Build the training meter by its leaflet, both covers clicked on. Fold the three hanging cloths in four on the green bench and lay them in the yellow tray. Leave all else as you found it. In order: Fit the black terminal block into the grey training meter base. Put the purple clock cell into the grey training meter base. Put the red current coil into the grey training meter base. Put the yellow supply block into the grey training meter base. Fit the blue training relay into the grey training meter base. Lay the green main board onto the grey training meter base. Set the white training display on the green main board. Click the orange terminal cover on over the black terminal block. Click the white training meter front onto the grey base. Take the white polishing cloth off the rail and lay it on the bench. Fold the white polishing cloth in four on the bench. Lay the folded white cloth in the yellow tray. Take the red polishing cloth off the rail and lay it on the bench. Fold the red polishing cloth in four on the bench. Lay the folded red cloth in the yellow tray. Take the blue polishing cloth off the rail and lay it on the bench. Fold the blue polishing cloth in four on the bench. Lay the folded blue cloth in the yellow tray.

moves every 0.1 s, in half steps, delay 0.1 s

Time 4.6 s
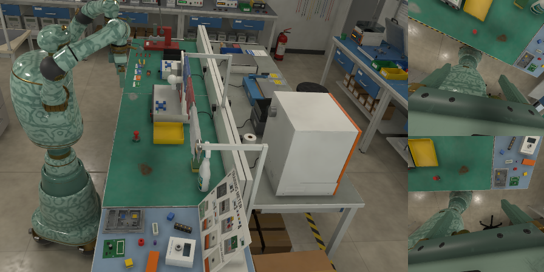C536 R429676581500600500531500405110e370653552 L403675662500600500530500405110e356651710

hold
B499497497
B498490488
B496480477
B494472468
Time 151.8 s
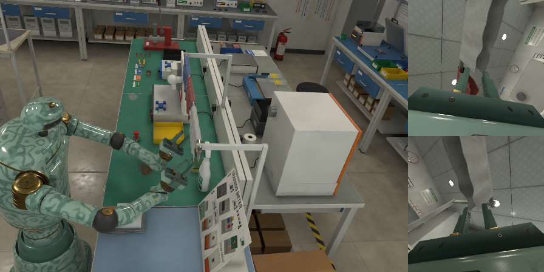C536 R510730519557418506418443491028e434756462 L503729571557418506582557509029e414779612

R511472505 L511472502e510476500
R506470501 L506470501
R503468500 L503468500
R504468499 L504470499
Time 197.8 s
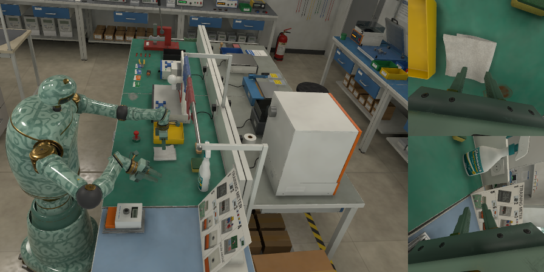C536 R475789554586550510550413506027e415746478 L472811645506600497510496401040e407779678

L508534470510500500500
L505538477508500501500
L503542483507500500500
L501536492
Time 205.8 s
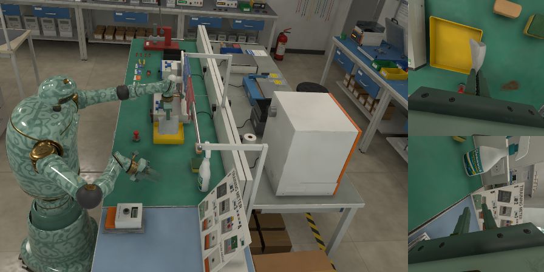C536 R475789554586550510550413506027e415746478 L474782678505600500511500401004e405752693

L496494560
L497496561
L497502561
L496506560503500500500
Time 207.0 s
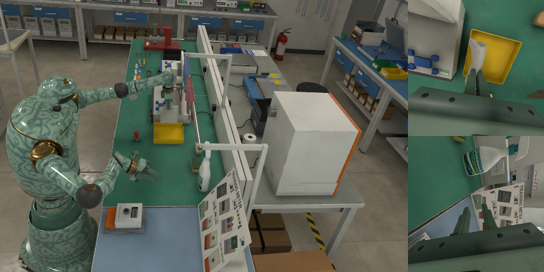C536 R475788554586550510550413506027e415746478 L472787713504600504511504401004e400753699

L500498500
hold
hold
hold
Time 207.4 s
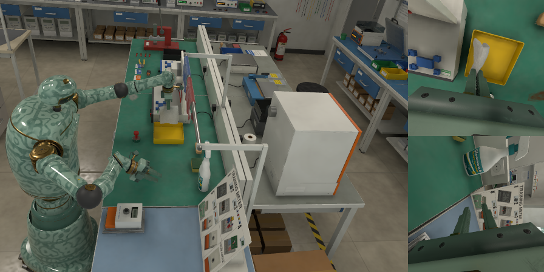C536 R475788554586550510550413506027e415746478 L472787713505600504511504401004e400753699

hold
hold
hold
hold
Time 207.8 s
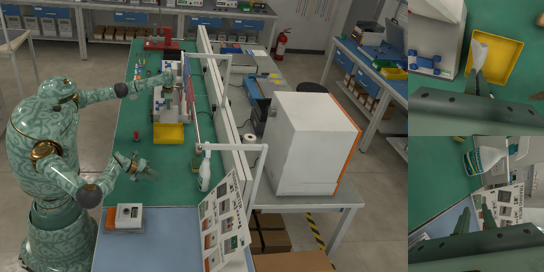C536 R475789554586550510550413506027e415746478 L472787713505600504511504401004e400753699

hold
hold
hold
hold
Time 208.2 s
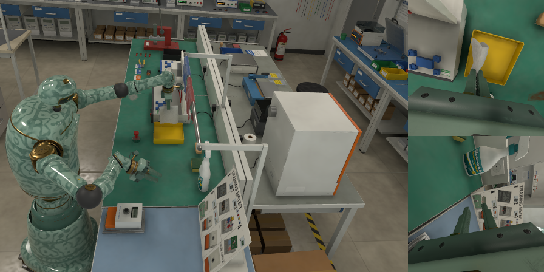C536 R475788554586550510550413506027e415746478 L472787713505600504511504401004e400753699

L498506501
L500514503
L501524504
L501532504
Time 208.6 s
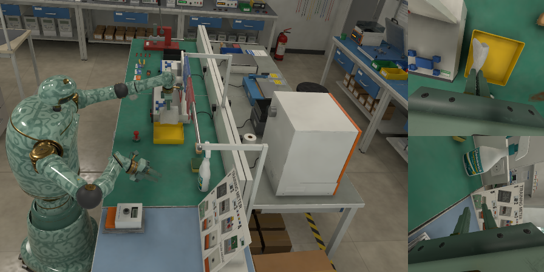C536 R475788554586550510550413506027e415746478 L472788713505600504511504401004e400754699

L501534504502498499500
L500532503
L499532496503500500500
L501530487506500501500
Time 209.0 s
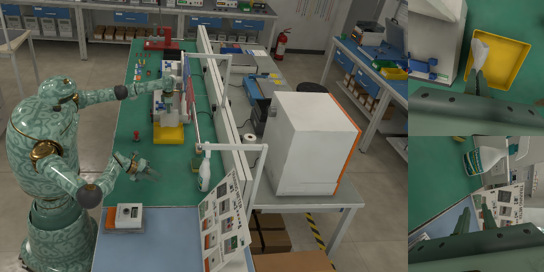C536 R475789554586550510550413506027e415746478 L472795714505600505512505401004e400757700

L502530482506500501500
L502526482506500501500
L501526480506500501500
L501524477507500500500
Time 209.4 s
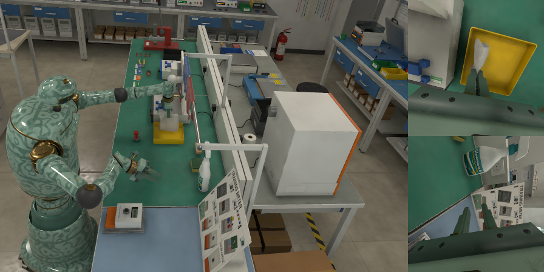C536 R475789554586550510550413506027e415746478 L472802711504600509512508401004e399761699

L501524477
L503522476506500501500
L501522474506500501500
L501522474507500500500
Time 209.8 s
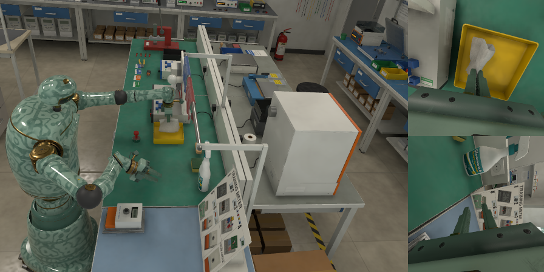C536 R475788554586550510550413506027e415746478 L473807707504599513512513402004e399765698

L501522474507500500500
L501522474506500501500
L501522474506500501500
L501522477506498501500
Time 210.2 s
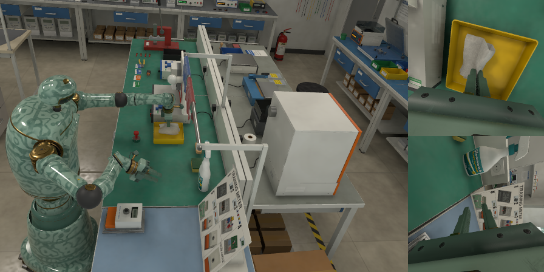C536 R475788554586550510550413506027e415746478 L474812701503598518512518402004e400768696

L501522477506500501500
L501522474506500501500
L501522474506500501500
L501522474506500501500
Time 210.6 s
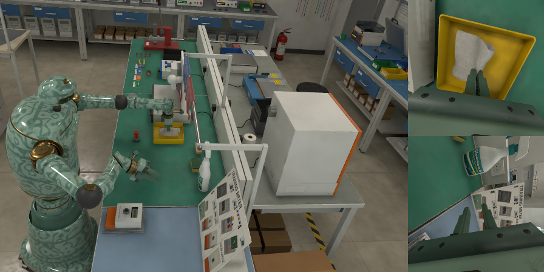C536 R475788554586550510550413506027e415746478 L474817696502597522512522403004e401770694

L503522476504500499500
L503522476506500498500
L501518480504500499500
L500512486503500500500
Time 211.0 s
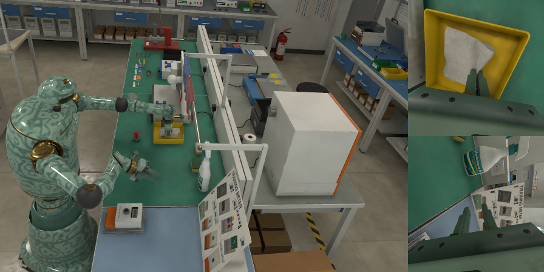C536 R475788554586550510550413506027e415746478 L475822690502596527512526404004e402773690

hold
hold
hold
hold
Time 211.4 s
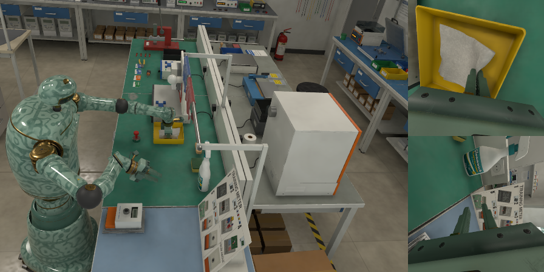C536 R475788554586550510550413506027e415746478 L475823689502596527512527404004e402774690

L500498497500500500510
L500496493500500500522
L500494490
L501490487
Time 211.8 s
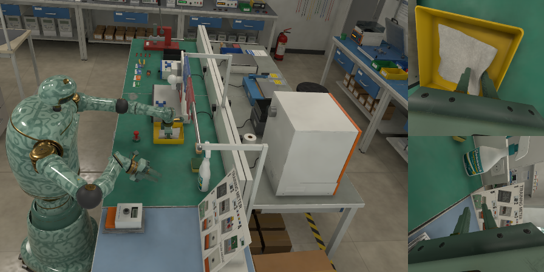C536 R475789554586550510550413506027e415746478 L475823688502596527512527404026e403774689

L499476491497500500500
L494460495492500499500
L487454499487500495500
L482454503487502492503
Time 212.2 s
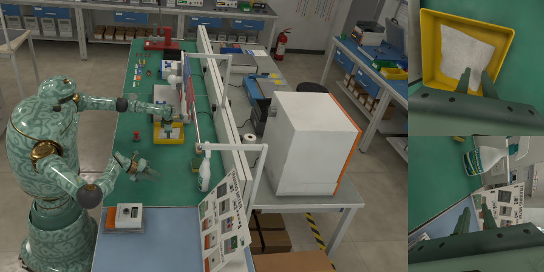C536 R475789554586550510550413506027e415746478 L474816687504597522512522403026e402771692

L481456504487502492500e474498536
L479458505487502492500
L479458505487502492500
L479456505489500491500
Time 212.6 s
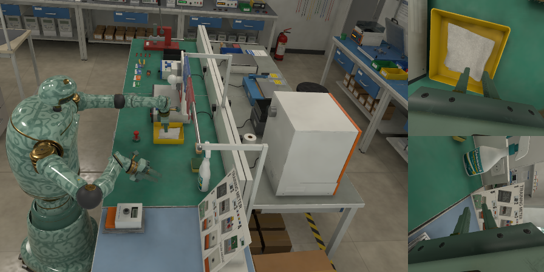C536 R475789554586550510550413506027e415746478 L470807688511599513512512401029e396770700

L478456503487500489500
L480460502489502491500
L487476502492502496500
L496490501
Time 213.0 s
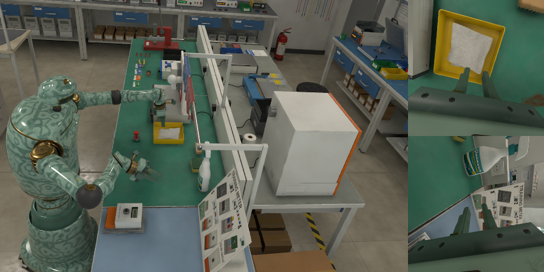C536 R475788554586550510550413506027e415746478 L467800688517598506512504401029e391768705

hold
hold
R500496503500500497500 L500496497505506497500
R501494504 L501494494510514493500
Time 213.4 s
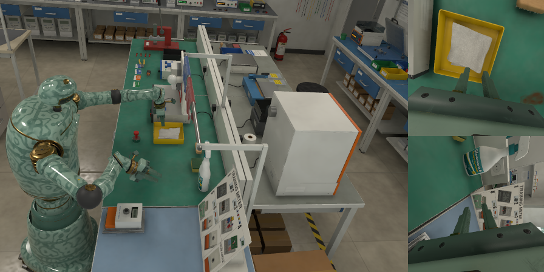C536 R475788554586550510549413506027e415746478 L466799688517598506511504401029e391768706

R501492504501500494500 L500490490514522492500
R503490505500500493500 L502486489517526490500
R502490506501500492500 L502484486521528488500
R503490508501500492500 L502486486521530488500
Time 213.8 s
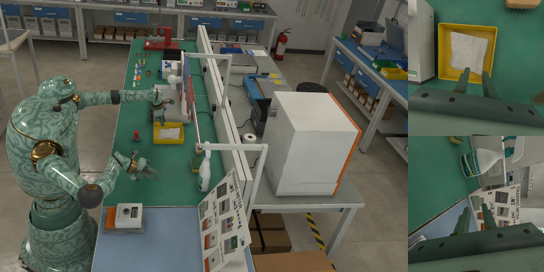C536 R475787555588546510546411505027e416746479 L467797686525596513496515401029e390769706

R503490508501500492500 L502486486522530489500
R505492507500500493500 L502486486522530489500
R502492506500500493500 L504484485521530488500
R502490506501500492500 L504484485519530489500
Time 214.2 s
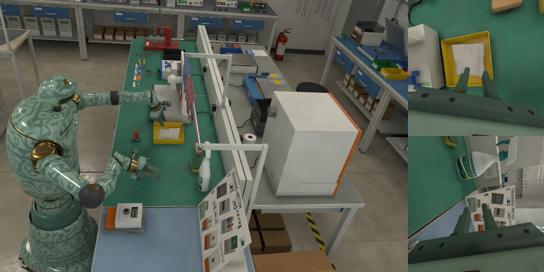C536 R476785556591541510541409505027e417747480 L468794683537591521476531408029e389770706

R503490508501500492500 L501484484519530489500
R503490508501500492500 L501484484519530489500
R502490506500500493500 L504484485521530488500e492516499
R502490506500500493500 L504484485521528488500
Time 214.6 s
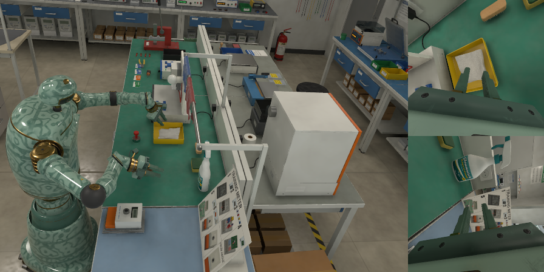C536 R477783558593536511535407504027e418748481 L469791680549584524461546421029e387772707

R503492508501500492500 L503484483521530488500
R503492508501500492500 L503484483521530488500
R502490506501500492500 L503484483521530488500
R502488506501500492500 L502484482519530489500
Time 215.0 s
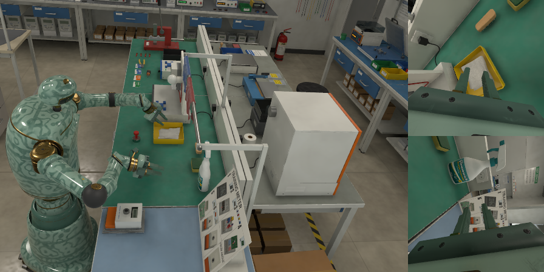C536 R478782559595530511530405504027e419749483 L470788677562575525450561439029e385775707

R502490506500500493500 L504484482519530489500
R503490508500500493500 L504482482521528488500
R503490508501500492500 L503484483521528488500
R502490506501500492500 L502484482519530489500
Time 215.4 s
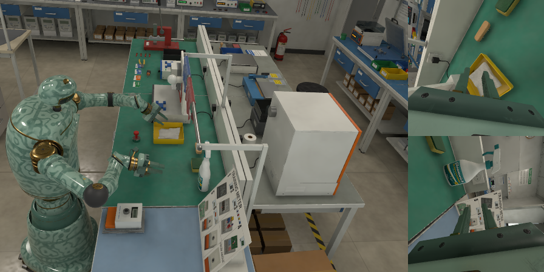C536 R478780561596525511525403503027e420750484 L470784673572566521445573460029e383775709

R502490506501500492500 L503484480519530489500
R502490506501500492500 L504482482521530488500
R503490508501500492500 L504482482521528488500
R504486509500500490500e508498514 L505480479518526484500
